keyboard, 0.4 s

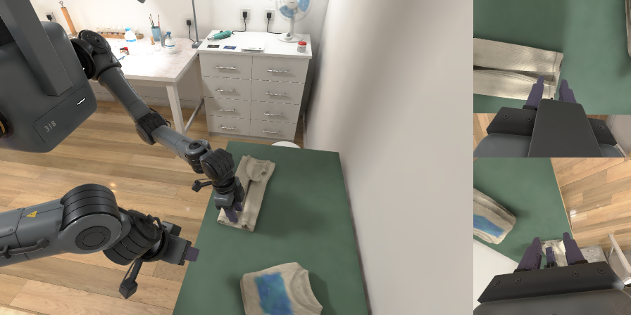R -131 564 273, 25 91 32, -92 12 37, 44. L -11 659 443, 21 97 -7, -31 0 -95, 33. Base. Camera 715, -1 69 73, 100 1 0

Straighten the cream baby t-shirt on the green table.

L> d2 f12 w1 j1 z3
